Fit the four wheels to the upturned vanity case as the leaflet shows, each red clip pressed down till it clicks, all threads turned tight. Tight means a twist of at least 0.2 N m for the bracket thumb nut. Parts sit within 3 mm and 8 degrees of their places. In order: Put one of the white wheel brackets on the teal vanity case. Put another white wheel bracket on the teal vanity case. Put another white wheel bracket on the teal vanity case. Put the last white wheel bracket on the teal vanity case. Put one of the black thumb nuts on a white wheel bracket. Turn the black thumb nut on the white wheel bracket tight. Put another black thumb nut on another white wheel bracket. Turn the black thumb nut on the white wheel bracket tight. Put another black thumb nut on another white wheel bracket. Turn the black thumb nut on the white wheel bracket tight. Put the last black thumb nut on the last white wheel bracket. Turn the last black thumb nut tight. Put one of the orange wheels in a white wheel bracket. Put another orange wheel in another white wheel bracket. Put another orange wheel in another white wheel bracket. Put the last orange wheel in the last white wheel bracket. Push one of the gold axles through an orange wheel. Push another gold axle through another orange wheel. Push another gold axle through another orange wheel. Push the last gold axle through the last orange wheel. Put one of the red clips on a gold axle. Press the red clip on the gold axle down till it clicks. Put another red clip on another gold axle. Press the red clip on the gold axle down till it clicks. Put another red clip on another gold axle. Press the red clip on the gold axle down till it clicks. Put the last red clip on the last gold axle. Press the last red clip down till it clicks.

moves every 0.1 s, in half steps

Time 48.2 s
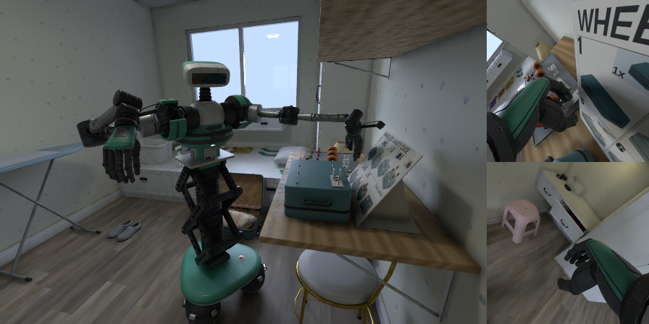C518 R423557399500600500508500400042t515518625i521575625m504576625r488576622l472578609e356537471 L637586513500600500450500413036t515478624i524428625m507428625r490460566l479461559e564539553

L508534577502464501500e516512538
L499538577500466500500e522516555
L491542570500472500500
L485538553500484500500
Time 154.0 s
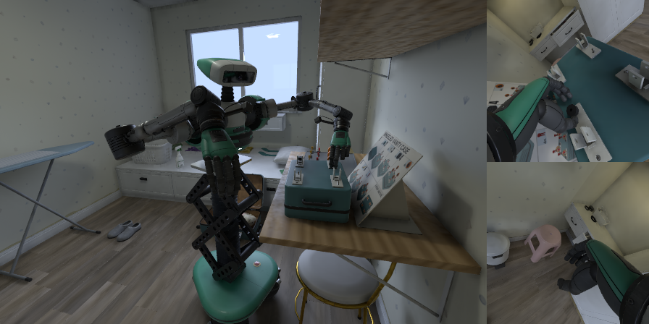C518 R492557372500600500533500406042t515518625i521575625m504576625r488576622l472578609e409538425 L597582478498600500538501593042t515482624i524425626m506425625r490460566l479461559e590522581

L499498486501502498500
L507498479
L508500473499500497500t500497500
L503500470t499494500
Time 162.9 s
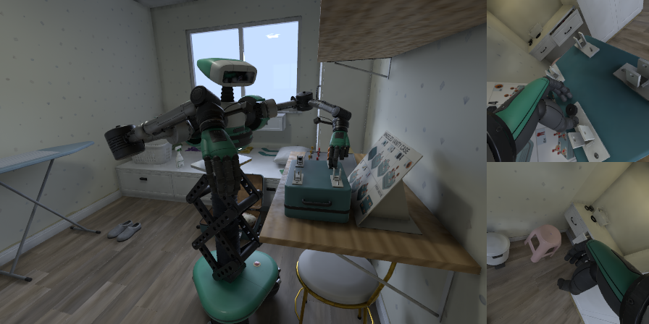C518 R492557372500600500533500406042t515518625i521575625m504576625r488576622l472578609e409538425 L597582479500600500539500592042t515482625i524425626m506425625r490460566l479461559e590522582

hold
L498498495
L495498488
L501498482
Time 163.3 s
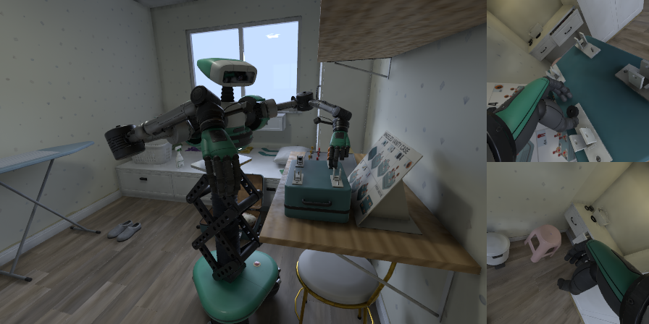C518 R492557372500600500533500406042t515518625i521575625m504576625r488576622l472578609e409538425 L597582478500600500538500592043t515483625i524425626m506425625r490460566l479461559e590522581

L508500477t500499499
L508500473e501492469
L501500469t500495499e499492472
L487498470t501492499
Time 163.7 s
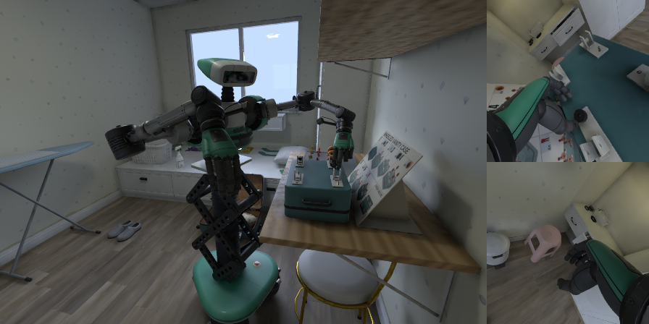C518 R493557372500600500533500406042t515518625i521575625m504576625r488576622l472578609e409538425 L598582472500600500538500592047t513487624i524425626m506425625r490460566l479461559e590522575

L475500475t502491499
L465498490t504491500
L461498508t506493500
L474500527
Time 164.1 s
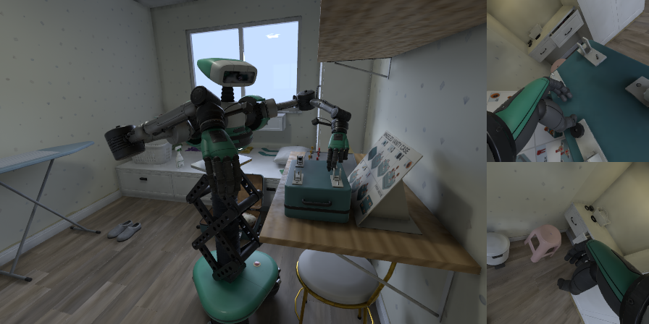C518 R492557372500600500533500406042t515518625i521575625m504576625r488576622l472578609e409538425 L592582470500600500539500592037t514477624i524425626m506425625r490460566l479461559e590521574

L492500535t503502500
L510500533t500505501
L519500524t498501501i500504500m500502501
L520502518i500505500m500504500
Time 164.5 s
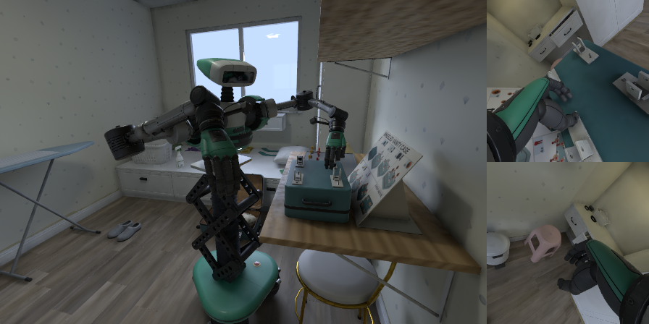C518 R492557372500600500533500406042t515518625i521575625m504576625r488576622l472578609e409538425 L592582477500600500538500592033t520474624i524427626m506426625r490460566l479461559e590521580

L522502514m500505500e499496511
L522502514t495495499i499504499m500504499e499496506
L523500512t496485496i499508498m500507498r500500497l500500498
L520500509t497475492i498512497m499511496l501500497
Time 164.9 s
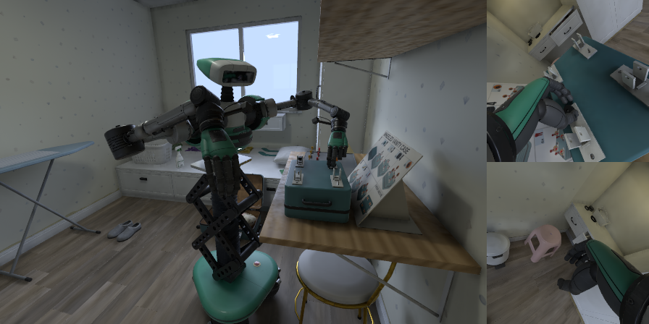C518 R492556372500600500533500406042t515518625i521575625m504576625r488576622l472578609e409538425 L596582481499600500538500592018t522468623i523435624m506433624r490460564l478461558e589521582

L516498504t498472489i498513496m499512495r500500497
L510496499i499509497r500500497l501499498
Lt496478490i499510497m500513495r500500497l501499498
Lt495478490r500500497l500500498
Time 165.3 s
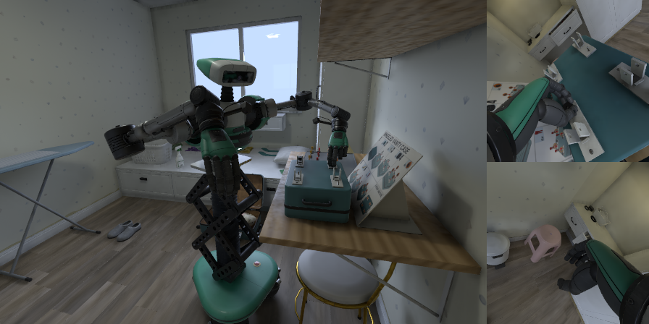C518 R492556372500600500533500406042t515518625i521575625m504576625r488576622l472578609e409538425 L596583481499600500539500592008t524461622i523440623m506436623r490460561l479460555e589522583

Li499511497m500514496r500500497l500500498
Lt494477490l500500498
Lt494477489r500499498l500499498
Lm499513494l500499498
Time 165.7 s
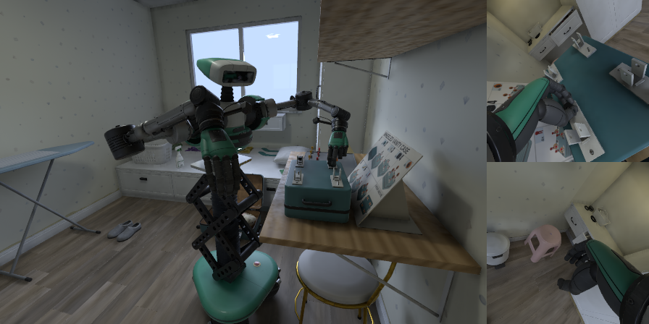C518 R492556372500600500533500406042t515518625i521575625m504576625r488576622l472578609e409538425 L596582481499600500539500592008t524462622i523442624m506437624r491459558l479460553e589522583

hold
L509496496498504499500r499499499l500499499
L509496496498528499500
L511496497499554497500
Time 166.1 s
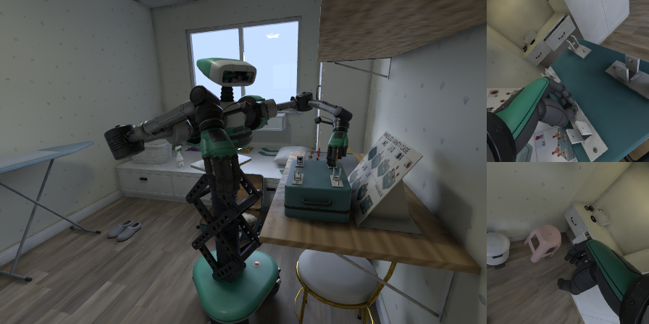C518 R492556372500600500533500406042t515518625i521575625m504576625r488576622l472578609e409538425 L596582481500600500552500586006t525461622i523441624m505438623r490458557l478458551e590523582

L511496497498566499500t492478489r500499499
L509496496500570500500t494475489i498512496m501513495e502514437
L509496496498570499500e501510428
L507498495498570499500e496506423
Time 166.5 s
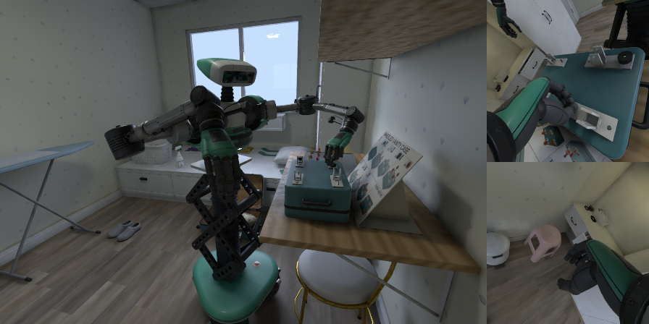C518 R492556372500600500533500406042t515518625i521575625m504576625r488576622l472578609e409538425 L597582481500600500587500549003t528457621i524440624m506437624r490457556l478458551e591527570

L507498495500570500500e490506422
L505498496500570500500e488506418
L505498496498570499500t492479490i497515495m499515494
L505500496498572499500
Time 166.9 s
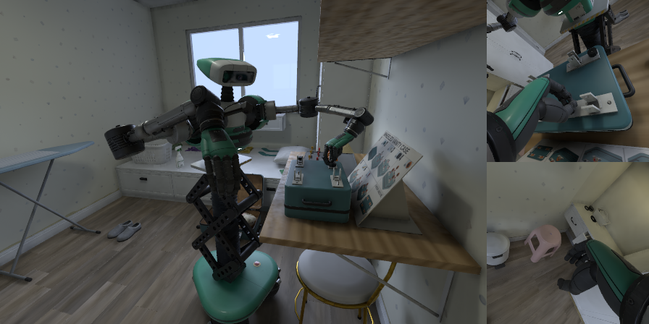C518 R492556372500600500533500406042t515518625i521575625m504576625r488576622l472578609e409538425 L597582481500600500600500506000t529452620i523442624m505438624r490457556l478458551e589528554

L505500496500572500500
L505500496500570500500e473494428
L505500496500570500500t491488493
L505502496498570499500t491487493i498516494m501514494e474488452
